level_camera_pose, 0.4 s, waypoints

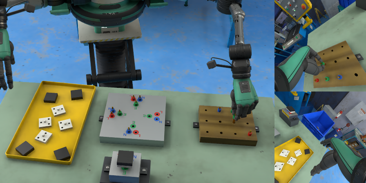R -389 725 869, 0 100 0, 15 0 -99, 96, tips 15 -12 123, 21 106 124, 4 106 125, -13 107 122, -28 104 102. L 344 929 885, 0 100 1, -15 -1 99, 2, tips 15 -33 124, 16 -57 125, 6 -44 69, -10 -41 61, -21 -40 55. Base. Camera 997, 0 68 74, 100 0 0
R403681467500600500515500401096t500500500i500500500m500500500r500500500l500500500 L586732471500600501485499599002t500500500i500500500m500500500r500500500l500500500 B500500500

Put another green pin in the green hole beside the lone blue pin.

R402681467 L576722471500600501485499599000t501490497i502511496m500500496r500499496l500499498
